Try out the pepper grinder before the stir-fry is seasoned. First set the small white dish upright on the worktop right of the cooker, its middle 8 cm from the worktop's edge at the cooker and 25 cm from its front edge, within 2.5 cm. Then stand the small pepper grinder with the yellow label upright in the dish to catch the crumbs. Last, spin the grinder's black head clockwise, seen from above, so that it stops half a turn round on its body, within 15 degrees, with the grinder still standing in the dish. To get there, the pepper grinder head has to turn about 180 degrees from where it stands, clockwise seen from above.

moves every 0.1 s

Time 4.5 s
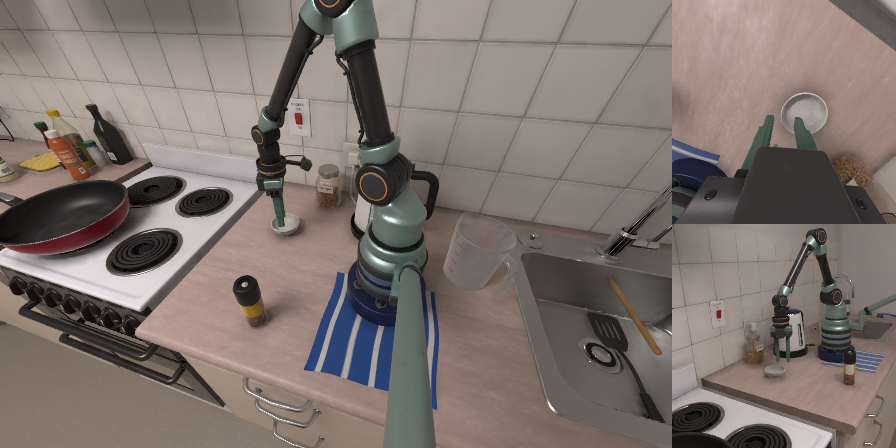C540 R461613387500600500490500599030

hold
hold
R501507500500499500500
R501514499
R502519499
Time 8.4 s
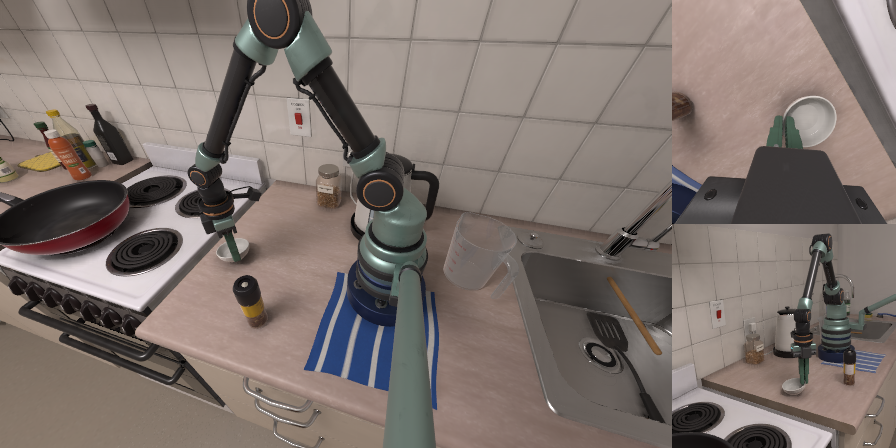C540 R435623361499600500451499587005

R501510500
hold
hold
hold
hold
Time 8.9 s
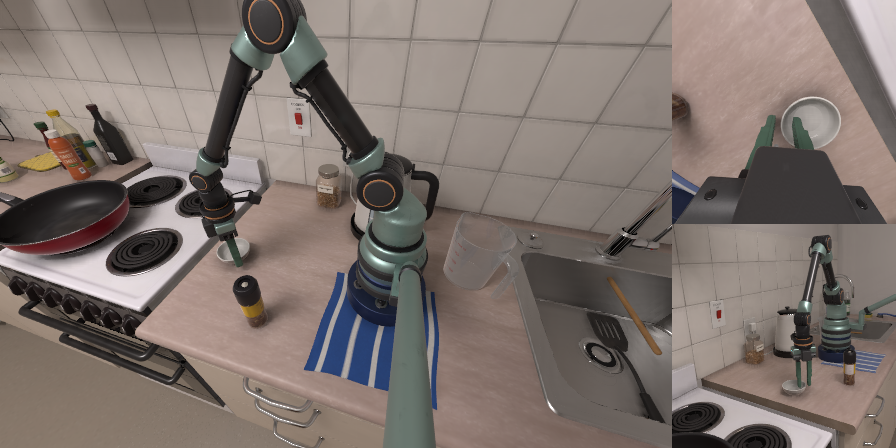C540 R435625361500600500451500587025

R500490500
R501479499500500500540
R504467494500500500540
R507458487500501500534
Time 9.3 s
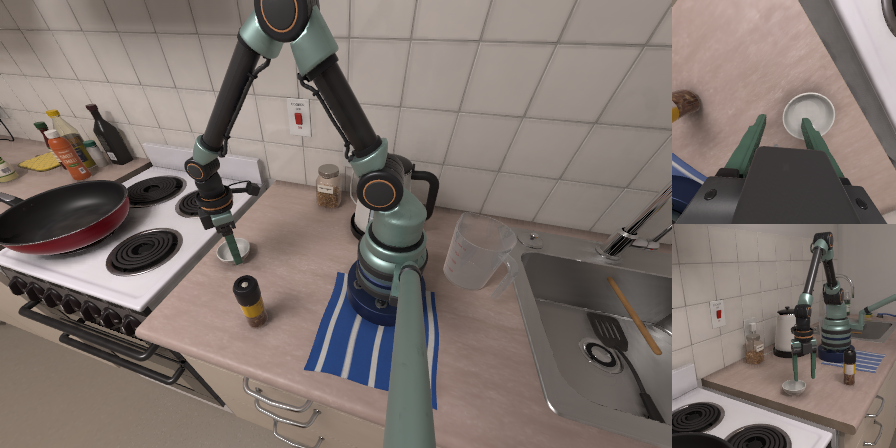C540 R436616360500600500451500587064

R511455480
R514456476
R517461470
R520468464
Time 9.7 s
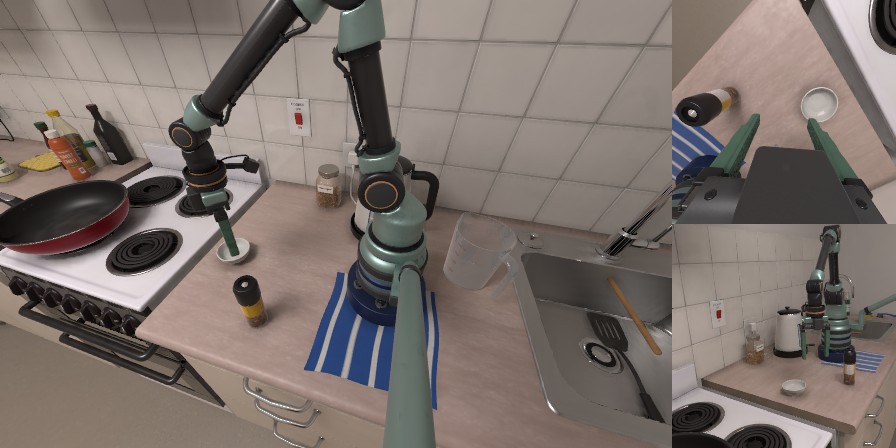C540 R441597349499600500452500588071

R522479459
R524489457
R523496460
R519501465
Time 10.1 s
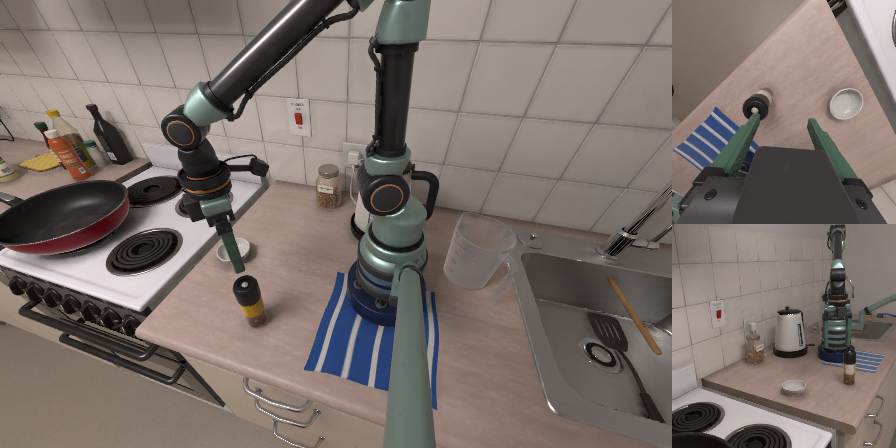C540 R451591331499600500452500588071

R513503476
R508502486
R504502493
R502501497
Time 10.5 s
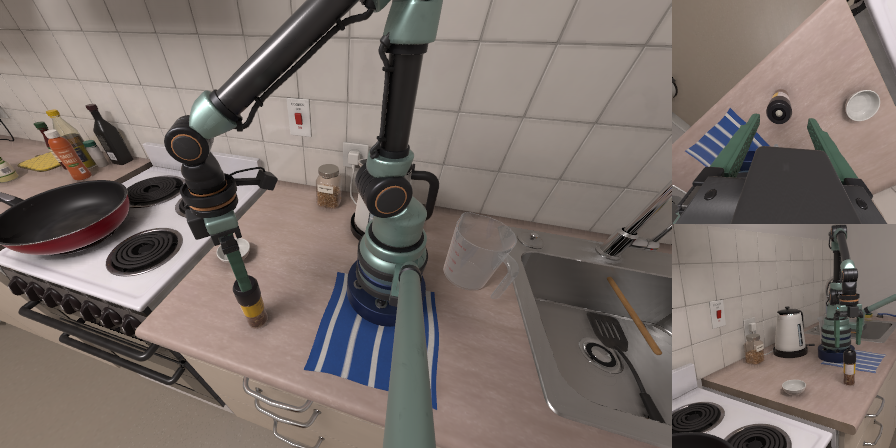C540 R455592324500600500452500588071

hold
R500500499
hold
hold
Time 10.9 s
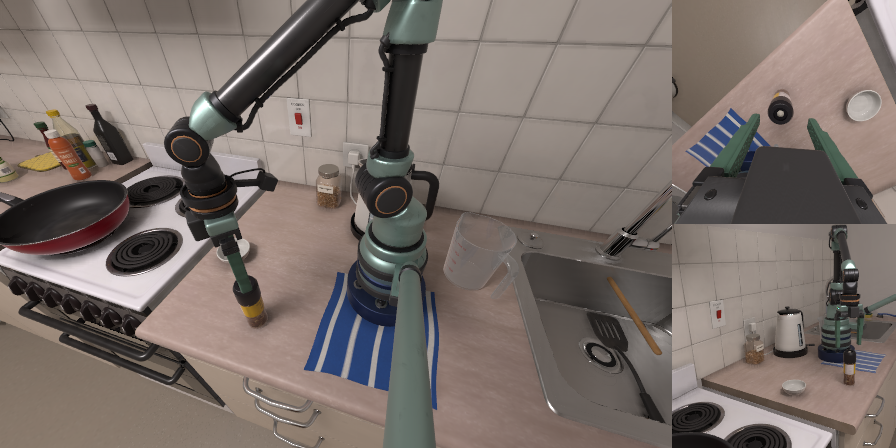C540 R455592324500600500452500588071

R500508498500501500500
R501517496
R501523496
R500524498
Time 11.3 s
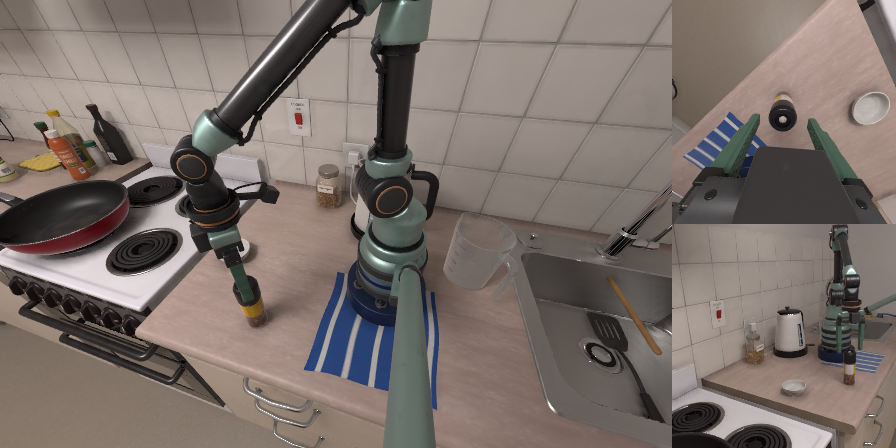C540 R455598322500600500453500588071

R500520499
R500515500
R500508500
hold
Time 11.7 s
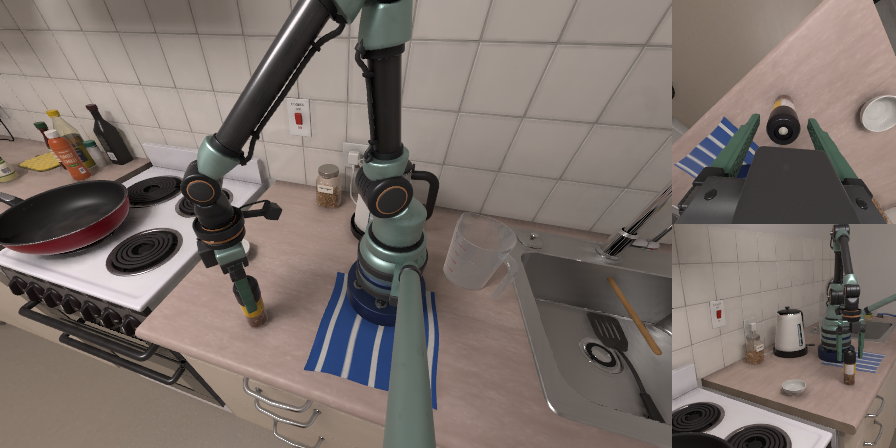C540 R455605322500600500453500588071

hold
R500500500500500500460
R500500500500500500460
R500500500500500500460
R500500500500500500460
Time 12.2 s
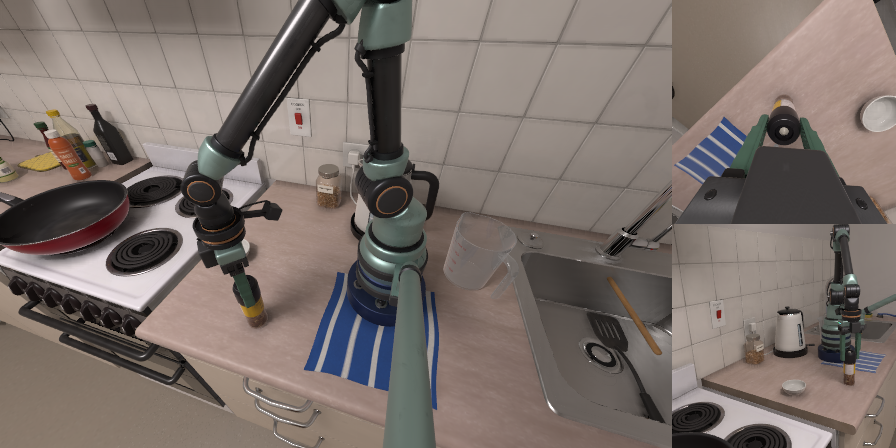C540 R455605322500600500453500588045

R500500500500500500490
R500500500500500500490
R500500500500500500490
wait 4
R500493500
R500484501
R498473504
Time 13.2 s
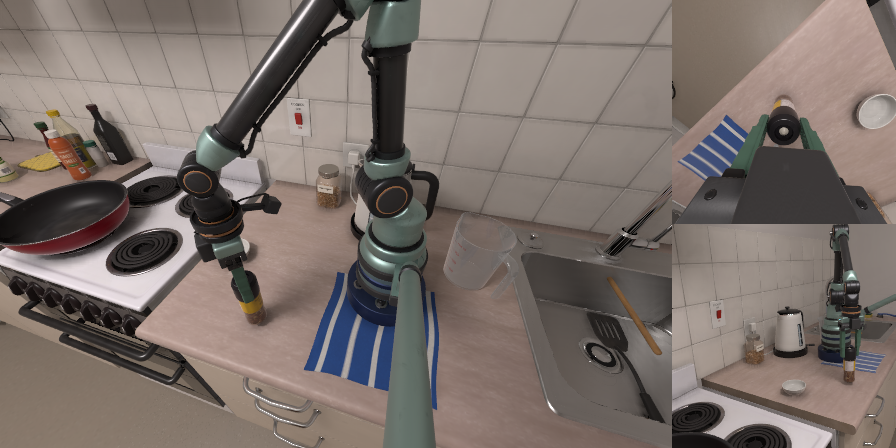C540 R455600322500600500453500588044

R494468510
R486475523
R480487536
R478495542
